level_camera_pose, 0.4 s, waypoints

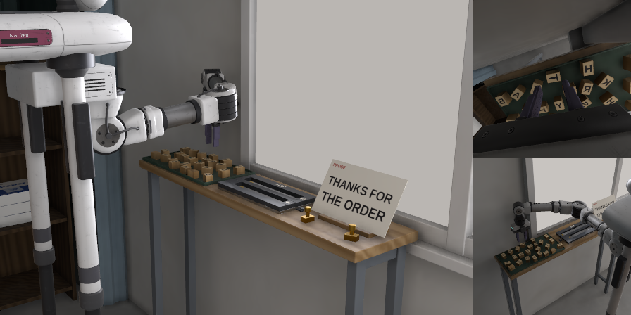R -86 488 2099, -1 100 0, 53 1 -85, 40. Base. Camera 564, 0 25 97, 100 0 0
R479622775499600500553501415040 B500500500

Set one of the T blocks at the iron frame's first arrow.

R480633774500600500551501414040
